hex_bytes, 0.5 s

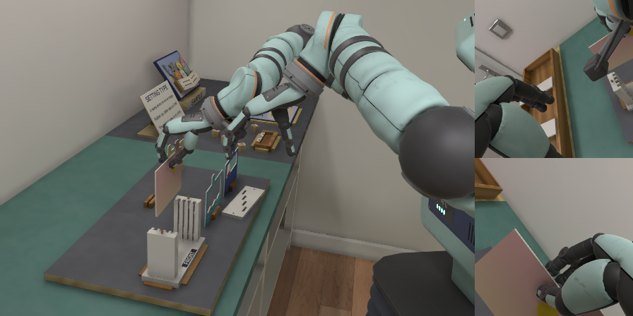R -100 387 867, -24 97 5, -97 -25 5, 0, tips 15 38 102, 21 50 104, 4 47 106. L 54 295 727, 0 100 0, 99 0 15, 81, tips 13 10 103, 18 -89 104, 3 -90 105. Base. Camera 622, 2 39 92, 100 -6 0

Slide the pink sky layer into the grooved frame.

7FF7D38D37E0813805FFF800800800800800800800800800800800800800800800000800800800800800800800800800800800800
